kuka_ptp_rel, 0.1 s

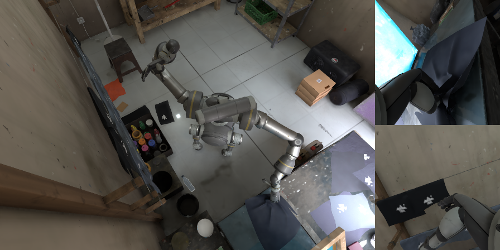R joints 89 124 39 105 101 -104 105, 352 -364 1411, 88 19 -44, 28 -95 15, 81, tips 13 -10 103, 18 89 104, 3 90 105, -11 90 102, -24 88 86. L joints 78 77 -78 92 12 -29 66, 645 508 604, 6 29 -95, -100 -1 -7, 0, tips 13 -34 100, 15 -43 101, 3 -37 105, -11 -38 103, -23 -40 92. Torso joints 83. Camera 953 -10 2253, -42 -13 -90, -24 97 -3

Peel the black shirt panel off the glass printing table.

L: PTP_REL {A1 0.09, A2 1.07, A3 0.93, A4 1.37, A5 -0.26, A6 -0.38, A7 0.86}
L: SET_thumb({thumb_x -1.2, thumb_y 7.4, thumb_z 4.5})
L: SET_index({index_x 0.3, index_y -3.6, index_z 1.6})
L: SET_middle({middle_x -0.5, middle_y -2.4, middle_z 1.5})
